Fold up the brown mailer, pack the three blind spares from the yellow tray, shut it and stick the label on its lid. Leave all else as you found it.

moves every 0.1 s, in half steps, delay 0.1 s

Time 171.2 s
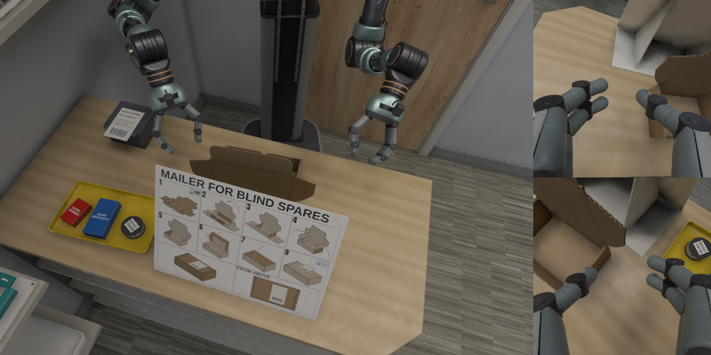C558 R444682387526579444410499456056t500463645i512536647m488536647e399657490 L558677375463563432407473525030t500524645i512476646m488477647e575685480

R421534430506496504500t500497500i500504500m500504500
R430536424504496504500t500498500
R434538421504496504500t500497500i500503500m500503500
R440538419504496504500
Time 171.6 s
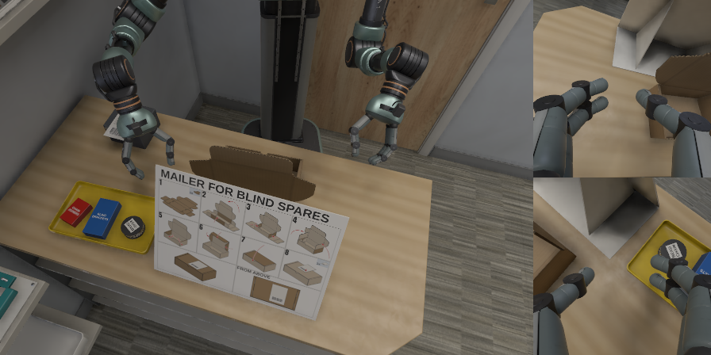C558 R426690372527582449411500453063t500460645i512540647m488540647e406661479 L559677374463563432407473525030t500524645i512476646m488477647e575685480

R446536422504496504500t500497500i500503500m500503500
R453532430504496502500
R459528439504498504500t500498500
R464524447504498504500
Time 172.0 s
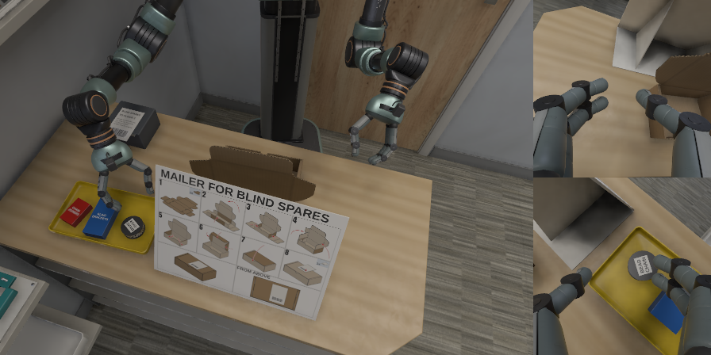C558 R413699354528584453413501450069t500456645i512543647m488543647e418658456 L559677374463563432407473525030t500524645i512476646m488477647e575685480

R478514468
R495502490
L502498504
hold
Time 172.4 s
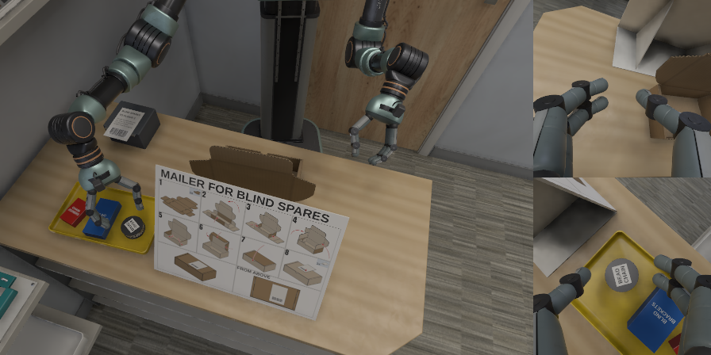C558 R409702348528585455414501449070t500456645i512543647m488543647e421654449 L559677374463563432407473525030t500524645i512476646m488477647e575685480

hold
hold
hold
R504496502
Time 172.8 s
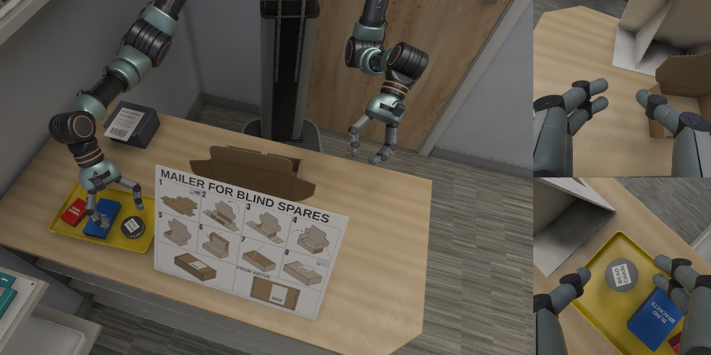C558 R409702348527585454414500449070t500456645i512543647m488543647e421654449 L559677375463563432407473525030t500524645i512476646m488477647e575685480

R504496502
hold
hold
R504526504500498500500t500501500
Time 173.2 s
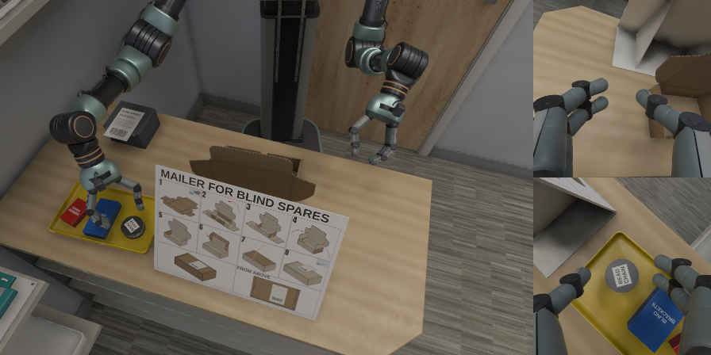C558 R409702348527585454414500449070t500456645i512543647m488543647e421654449 L559677375463563432407473525030t500524645i512476646m488477647e575685480

R506554506500494500500
R506560506
R504550504
R504546504
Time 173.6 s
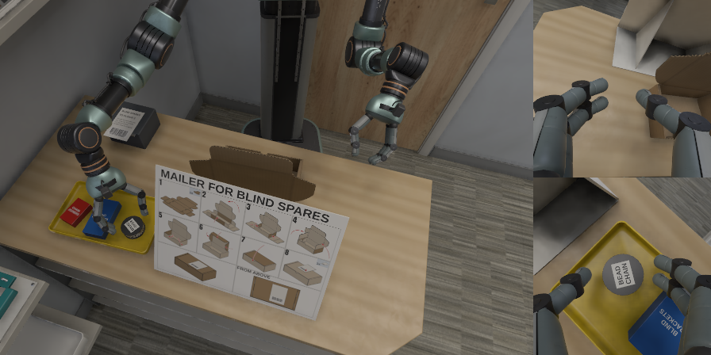C558 R410712348528585455415500447069t500456645i512543647m488543647e423655448 L559677375463563432407473525030t500524645i512476646m488477647e575685480

R502538504500500502500
R502522504
hold
R502498502
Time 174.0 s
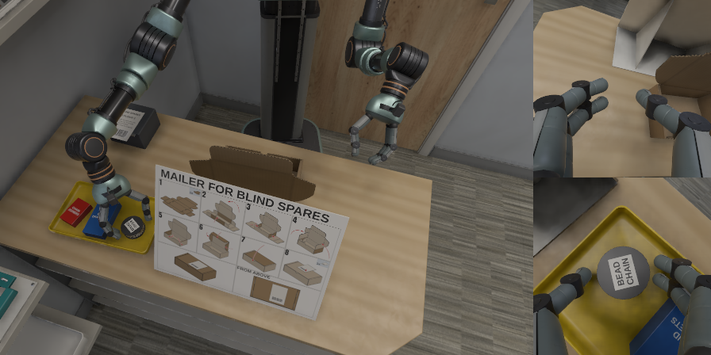C558 R410720348528585455415500447069t500456645i512543647m488543647e425654446 L559677375463563432407473525030t500524645i512476646m488477647e575685480

Rt500504500i500496500m500496500
Rt500505500i500495500m500495500
Rt500505500i500495500m500495500
Rt500501500i500499500m500499500
Rt500504500i500497500m500497500
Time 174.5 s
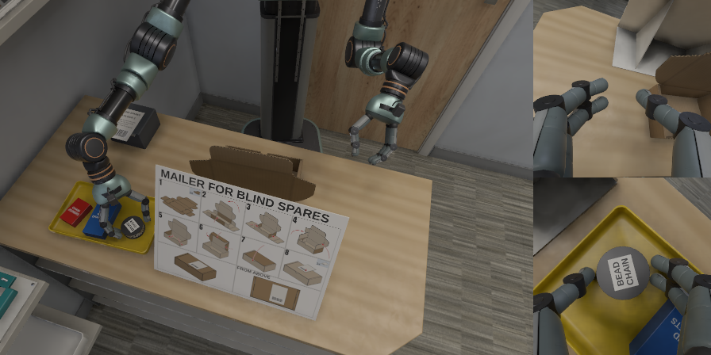C558 R410720348528585455415500447058t500462645i512538647m488538647e425654446 L559677375463563432407473525030t500524645i512476646m488477647e575685480

Rt500502500
Rt500505500i500496500m500496500
Rt500501500i500499500m500499500
Rt500504500i500496500m500496500
Rt500505500i500495500m500495500
hold
Rt500502500i500498500m500499500
